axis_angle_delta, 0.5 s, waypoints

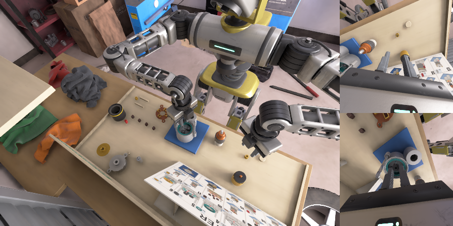R 338 -42 972, 0 0 -100, -96 28 0, 17. L 330 220 1004, 0 0 -100, 52 85 0, 35. Base. Camera 628 167 1586, -40 -38 -83, -55 83 -11

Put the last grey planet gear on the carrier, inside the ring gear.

right position: 0.2 0.2 -2.4; gripper: 0.7
base: 0.0 0.0 0.0
